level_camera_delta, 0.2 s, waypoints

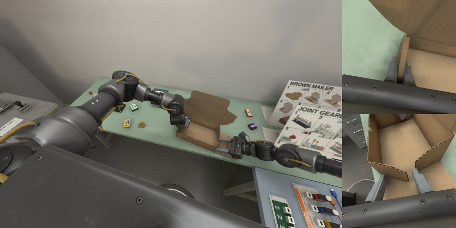R 284 635 280, -72 58 39, 48 1 88, 57. L 80 637 442, 21 86 47, 90 1 -43, 9. Base. Camera 663, 0 78 63, 100 0 0

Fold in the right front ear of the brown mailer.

R472502523500501500503 L505511499505507497491 B500500500
